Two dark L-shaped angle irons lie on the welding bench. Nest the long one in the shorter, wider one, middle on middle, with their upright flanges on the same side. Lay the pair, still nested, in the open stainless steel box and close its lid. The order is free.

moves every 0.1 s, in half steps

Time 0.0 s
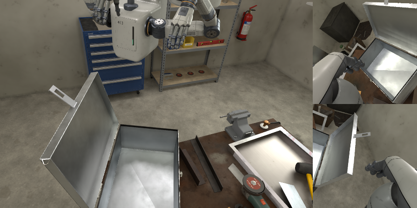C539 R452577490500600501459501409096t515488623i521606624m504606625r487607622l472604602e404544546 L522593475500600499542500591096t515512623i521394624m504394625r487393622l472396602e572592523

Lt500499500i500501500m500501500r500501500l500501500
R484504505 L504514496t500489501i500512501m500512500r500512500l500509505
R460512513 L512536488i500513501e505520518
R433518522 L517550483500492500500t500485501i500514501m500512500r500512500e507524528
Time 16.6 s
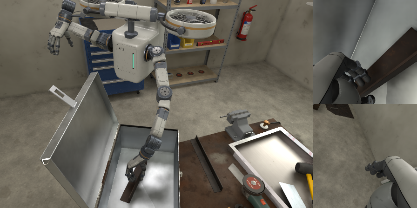C539 R380633522500600501459501409096t515488623i521606624m504606625r487607622l472604602e359624591 L487741401515587452594473480025t514474624i521434625m505435625r488434622l472435609e518666475

L500462500
L500474502500500500500m500499500
L500486500t501499500
hold
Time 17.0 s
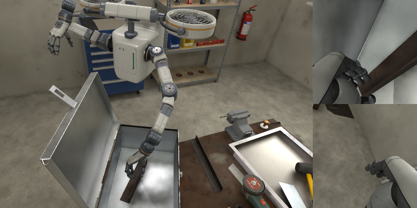C539 R380633522500600501459501409096t515488623i521606624m504606625r487607622l472604602e359624591 L487735401515586452594473481024t515473625i521434625m504434625r488433622l472431609e523661474

L500500500
hold
Lt500502500i500498500m500498500r500498500l500498500
L502482500496500504500t500506500i500494500m500494500r500494500l500494500
L506458500490502512500
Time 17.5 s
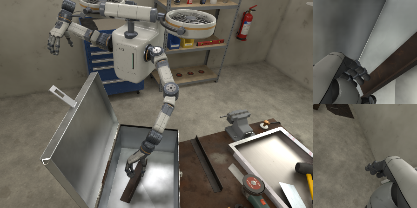C539 R380633522500600501459501409096t515488623i521606624m504606625r487607622l472604602e359624591 L487733401513586450595475481031t515476625i521430625m504430625r488429622l472427609e525661474

L510428500483502519500
L512408502479502525500
L514396502479500529500
L516394505479500529500
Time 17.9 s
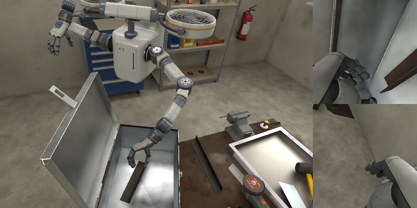C539 R380633522500600501459501409096t515488623i521606624m504606625r487607622l472604602e359624591 L489713402496579438598491483036t515479625i521428625m504428625r488427622l472425609e542655480

L524396507481500527500
L538400513483500525500
L557420520487500522500
L579438527489498520500
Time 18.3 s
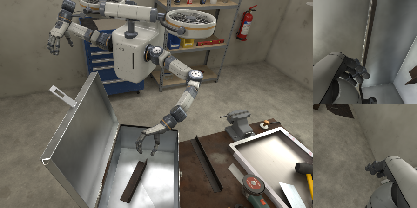C539 R380633522500600501459501409096t515488623i521606624m504606625r487607622l472604602e359624591 L499693405483569430598507483036t515479625i521428625m504428625r488427622l472425609e556650490

L593464533491496518500
L599488535494496514500
L601502535498494510500
L603510536500492506500
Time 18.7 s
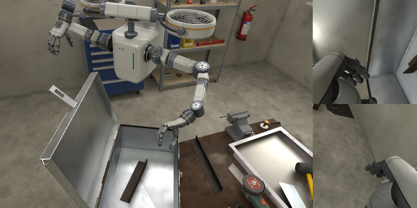C539 R380633522500600501459501409096t515488623i521606624m504606625r487607622l472604602e359624591 L521691412480565427598516488036t515479625i521428625m504428625r488427622l472425609e566643503

L599512535504492500500
L599514535506490496500
L599514535510488494500
L597514535512486490500
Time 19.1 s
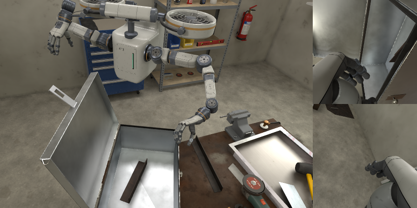C539 R380633522500600501459501409096t515488623i521606624m504606625r487607622l472604602e359624591 L543694420488570429599513496036t515479625i521428625m504428625r488427622l472425609e569637510

L597512535514484486500
L597514535517482483500
L593524533519482479500
L589536531521482477500
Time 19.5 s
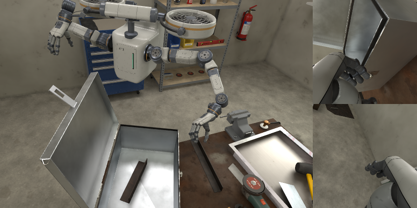C539 R380633522500600501459500409096t515488623i521606624m504606625r487607622l472604602e359624591 L564698428507578438600499510036t515479625i521428625m504428625r488427622l472425609e570631515

L581550529521480477500
L571564526521480475500
L557580522517484479500
L545592518510490486500
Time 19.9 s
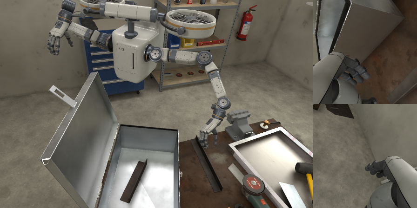C539 R380633522500600500459500409096t515488623i521606624m504606625r487607622l472604602e359624591 L579713434527583451596482521036t515479625i521428625m504428625r488427622l472425609e570633513

L534598513
L526600511500498498500
L516582509
L510558506
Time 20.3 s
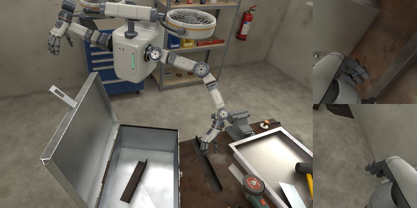C539 R380633522500600501459500409096t515488623i521606624m504606625r487607622l472604602e359624591 L584732436529583452595480522036t515479625i521428625m504428625r488427622l472425609e567644506

L504532504
L502512502
hold
hold
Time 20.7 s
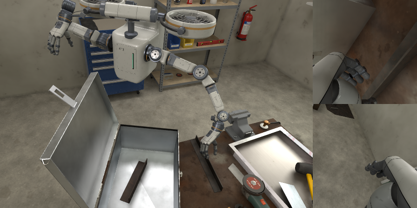C539 R380633522500600501459500409096t515488623i521606624m504606625r487607622l472604602e359624591 L585735436529583452595480522036t515479625i521428625m504428625r488427622l472425609e566648505

L498514500t500495500i500503500m500502500r500503500l500502500
L500530500500500498500t500493500i500505500m500505500r500505500l500505500
L500540500t500493500i500505500r500505500
L500542500t500494500i500505500m500505500r500505500l500505500
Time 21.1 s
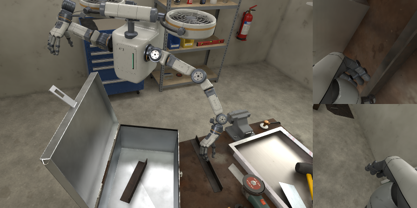C539 R380633522500600501459500409096t515488623i521606624m504606625r487607622l472604602e359624591 L585741436529583452595479522025t515472625i521432625m504432625r488432622l472430609e565652503

L500540500t500495500i500505500m500505500r500505500l500505500
L500536500t500495500i500505500m500505500r500505500l501505500
L500528500t500495500i500506500m500505500r500505500l501506500
L498522500t500495500i500506500m500505500r500505500l500506500
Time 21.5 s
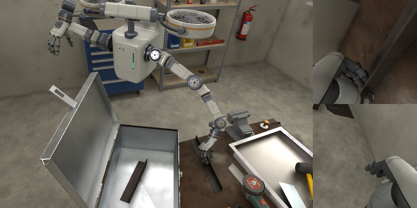C539 R380633522500600501459500409096t515488623i521606624m504606625r487607622l472604602e359624591 L585748436529583452595479522013t515466625i521439626m504438625r488438622l473436609e561661501

L500510500t500495500i500506500m500505500r500505500l500506500
Lt500494500i500506500m500505500r500505500l500506500
Lt500494500i500506500m500505500r500505500l500506500
L500500500t500494500i500506500m500505500r500505500l500506500
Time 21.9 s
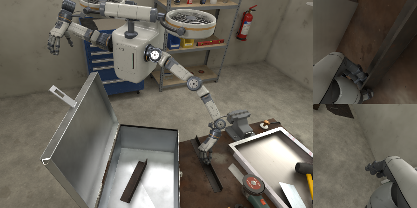C539 R380633522500600501459500409096t515488623i521606624m504606625r487607622l472604602e359624591 L585749436529583452595479522002t515461625i522444626m504444625r488444622l472444610e560663501

Lt500498499i499501499m500505500r500505500
Lt500496499i499504499m500501500r500507500l500505500
Lt502480492i499513495m500504498
Lt504464482i498521491m500508495
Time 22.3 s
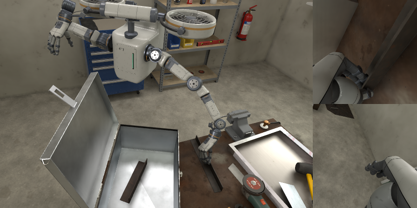C539 R380633522500600501459500409096t515488623i521606624m504606625r487607622l472604602e359624591 L584749436529582452595479522000t515460625i522445626m504446625r488449623l472449610e560662501

Lt507454471i498527486m501511493r501507496
Lr501508496
L498498500l501501500
L496486500502508500500t506456472i497527486m500510495
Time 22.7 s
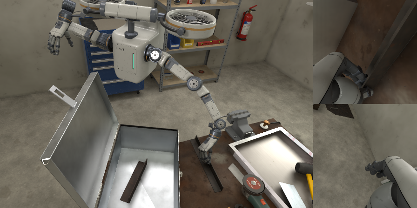C539 R380633522500600501459501409096t515488623i521606624m504606625r487607622l472604602e359624591 L584749436529583452596479520000t516459625i521446626m505447624r487450622l472450610e560662501

L494468498500516500500
L494444496498524498500
L490424496498530498500
L482402497500526500500t504459474i497530485m500511494r502509496
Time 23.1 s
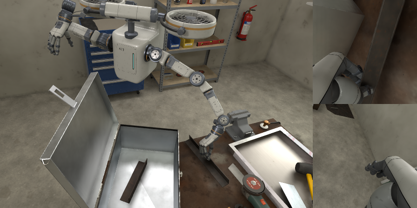C539 R380633522500600501459501409096t515488623i521606624m504606625r487607622l472604602e359624591 L582737435520583447597478502000t518457624i522443627m505447625r487452621l473450610e563656501

L478392497500516500500i497533483r501506497
L478388497500512498500
L476388497500512498500
L476390497500512498500
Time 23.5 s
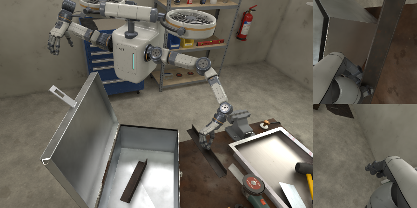C539 R380633522500600501459501409096t515488623i521606624m504606625r487607622l472604602e359624591 L577715435516582446597476493000t517457624i521443627m503447625r487452621l473450610e569639509

L474390495500512500500e513470534
L466392493500512500500t502460475
L454398488498512498500
L437414484500514498500
